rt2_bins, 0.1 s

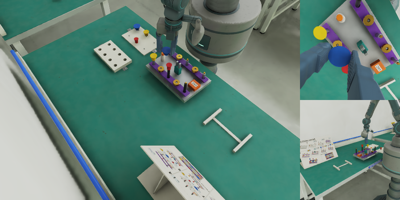R 408 61 1001, 1 -1 -100, -59 81 -1, 38. Base. Camera 872 547 1652, -31 -45 -84, -79 61 -3

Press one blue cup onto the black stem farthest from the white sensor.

0 130 146 131 128 128 128 176 128 128 128
